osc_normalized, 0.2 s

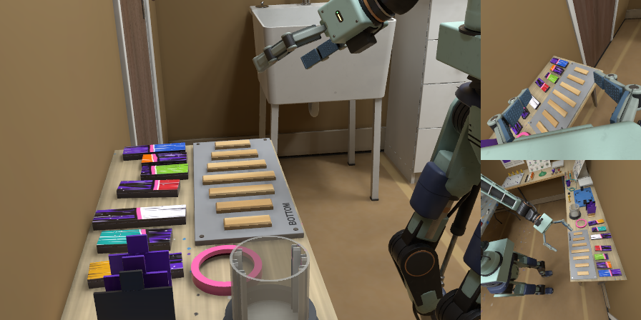R 483 65 220, 62 -53 -57, -73 -66 -18, 138. Base. Camera 711 964 457, -15 -90 -41, -98 18 -4

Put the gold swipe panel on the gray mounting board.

[0.283, 0.106, -0.073, 0.036, 0.151, 0.288, -1.00, 0.000, 0.000, 0.000]
